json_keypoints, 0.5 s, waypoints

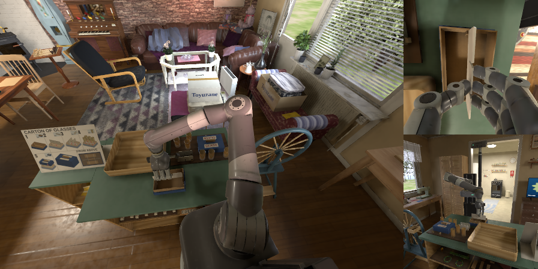R 459 224 124, -16 2 -99, -97 16 16, 0, tips 0 -11 175, 30 10 177, 0 10 177, -30 10 178. Base. Camera 32 133 915, 63 -20 -75, -29 -96 0
{"arm": {"points": [478.1, 221.5, 242.4, 468.9, 222.2, 122.3, 449.4, 225.5, 125.5], "thumb": [0.0, -10.6, 175.3], "index": [30.3, 10.1, 177.2], "middle": [0.0, 10.2, 177.2], "ring": [-30.3, 10.1, 177.5]}, "base": [0.0, 0.0, 0.000]}

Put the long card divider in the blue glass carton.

{"arm": {"points": [477.1, 221.4, 229.6, 468.0, 222.1, 109.5, 448.5, 225.4, 112.7], "thumb": [0.0, 7.1, 166.2], "index": [30.3, 1.7, 173.9], "middle": [0.0, 1.8, 174.0], "ring": [-30.3, 0.8, 174.0]}}
